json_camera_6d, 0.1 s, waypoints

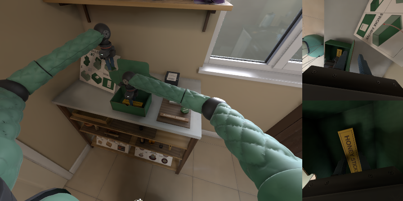R -134 13 887, 0 71 70, 27 -67 69, 35. L -269 -229 814, 0 71 71, 28 -68 68, 34. Base. Camera 669, 0 -71 -70
{"right": {"position": [-0.134, 0.013, 0.887], "rotation": [-0.963, -0.192, 0.189, 0.269, -0.673, 0.689], "gripper": 0.035}, "left": {"position": [-0.269, -0.229, 0.814], "rotation": [-0.961, -0.197, 0.194, 0.277, -0.679, 0.679], "gripper": 0.034}, "base": [0.000, 0.000, 0.000]}

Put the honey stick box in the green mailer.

{"right": {"position": [-0.135, 0.025, 0.897], "rotation": [-0.963, -0.192, 0.188, 0.269, -0.675, 0.687], "gripper": 0.030}, "left": {"position": [-0.270, -0.228, 0.814], "rotation": [-0.961, -0.197, 0.195, 0.277, -0.679, 0.680], "gripper": 0.034}, "base": [0.000, -0.001, 0.000]}
